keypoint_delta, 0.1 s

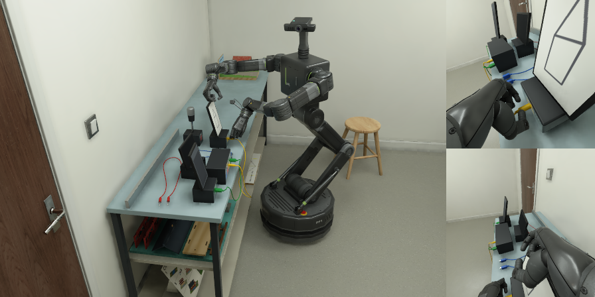R -68 796 2036, 44 77 -46, -67 -6 -74, 9, tips 18 30 106, 18 64 108, 6 43 74, -9 40 67, -22 39 60. L 1 1028 2043, -40 91 11, 26 0 97, 9, tips 17 -30 106, 17 -65 108, 6 -44 74, -10 -40 66, -22 -39 60. Base. Camera 1078, -2 47 88, 100 5 0

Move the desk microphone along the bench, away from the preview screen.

R501490499497500498503501504t500500500i500501500m500500500r500500500l501500500 L512469498501500503498500495t500500500i500500500m500500500r500500500l500500500 B500500500
